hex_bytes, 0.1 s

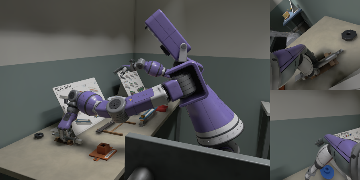R -136 278 1748, -69 71 -12, -40 -25 88, 96, tips 15 -12 123, 24 105 124, 6 106 125, -10 40 66. L -346 509 1059, 8 98 16, 43 -17 89, 14, tips 15 -29 124, 24 -57 126, 6 -57 125, -10 -40 59. Base. Camera 533, 1 22 98, 100 -2 0

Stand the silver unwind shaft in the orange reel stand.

8008008008008008000008008008008008008008008008008008008008018097CD800800800FFF800800800800800800800800800800800800800800800
